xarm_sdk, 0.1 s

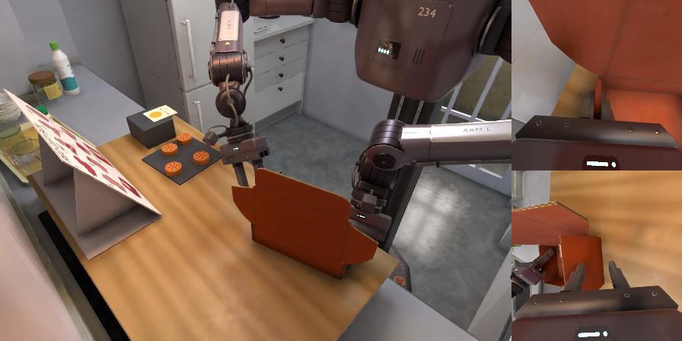R 543 -96 183, 17 52 -83, 24 -84 -48, 44. L 515 154 119, 57 16 -81, 27 -96 0, 9. Camera 938 313 711, -54 -55 -64, -71 70 -1
right.set_servo_cartesian([543.0, -96.3, 183.5, -150.1, -15.7, 7.1])
right.set_gripper_position(340)
left.set_servo_cartesian([514.5, 153.8, 119.4, 179.8, -36.1, 16.1])
left.set_gripper_position(67)

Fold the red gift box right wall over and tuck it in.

right.set_servo_cartesian([537.1, -72.0, 176.8, -151.7, -16.4, 7.1])
right.set_gripper_position(341)
left.set_servo_cartesian([515.1, 153.9, 118.6, 179.8, -35.9, 16.2])
left.set_gripper_position(1)
